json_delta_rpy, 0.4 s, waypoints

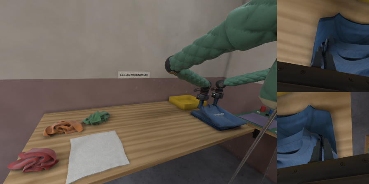R 689 -496 115, 3 0 -100, 0 -100 0, 7. L 687 -290 115, 3 0 -100, 0 -100 0, 8. Base. Camera -50 702 531, 87 -40 -28, -40 -91 7

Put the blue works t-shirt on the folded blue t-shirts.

{"right": {"position": {"x": 15.6, "y": 0.8, "z": -17.8}, "rotation": {"roll": -0.1, "pitch": 1.9, "yaw": 0.1}, "grip": 0.07}, "left": {"position": {"x": 15.7, "y": 0.3, "z": -18.3}, "rotation": {"roll": 0.0, "pitch": 2.3, "yaw": 0.4}, "grip": 0.06}}
